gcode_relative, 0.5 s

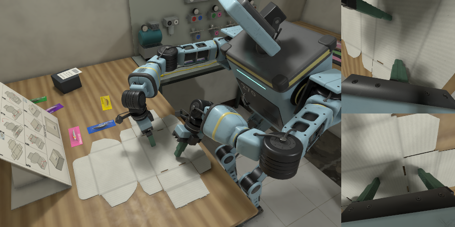R 598 -98 836, -20 0 -98, -1 -100 0, 104. L 533 58 846, 47 1 -88, -88 0 -47, 0. Base. Camera 826 596 1550, -34 -69 -63, -90 44 -1

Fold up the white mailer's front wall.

T1 G91 G1 X0.2 Y0.4 Z-5.2 A0.0 B0.0 C0.0 S104.0
T2 G91 G1 X-88.6 Y-26.1 Z19.0 A-0.1 B11.6 C-0.8 S0.1
